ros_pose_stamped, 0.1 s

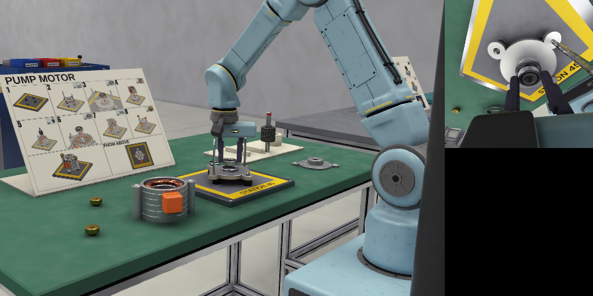R 531 0 75, 0 0 -100, -69 -72 0, 33. Camera -304 899 382, 66 -71 -23, -73 -69 2
pose: {position: {x: 0.5313, y: 0.0000, z: 0.0746}, orientation: {x: 0.927, y: -0.374, z: 0.003, w: 0.001}}
gripper: {position: 0.0333}

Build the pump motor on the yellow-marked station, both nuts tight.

pose: {position: {x: 0.5313, y: 0.0000, z: 0.0688}, orientation: {x: 0.927, y: -0.374, z: 0.003, w: -0.001}}
gripper: {position: 0.0004}
